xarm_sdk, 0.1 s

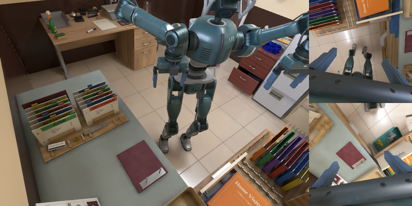R 360 -323 411, 0 0 -100, 0 100 0, 110. L 492 86 489, 0 0 -100, 0 -100 0, 110. Base. Camera 908 -513 889, -67 17 -73, 16 98 8
right.set_servo_cartesian([360.2, -322.7, 410.8, 180.0, 0.0, -180.0])
right.set_gripper_position(850)
left.set_servo_cartesian([491.7, 86.4, 489.3, 180.0, 0.0, 0.0])
left.set_gripper_position(850)
base.move(0.0, 0.0, 0.0)

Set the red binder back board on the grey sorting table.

right.set_servo_cartesian([360.7, -322.5, 410.8, 176.6, -0.1, -182.0])
left.set_servo_cartesian([491.7, 86.4, 489.1, 180.0, 0.0, 0.0])
base.move(0.1, 0.0, 0.0)
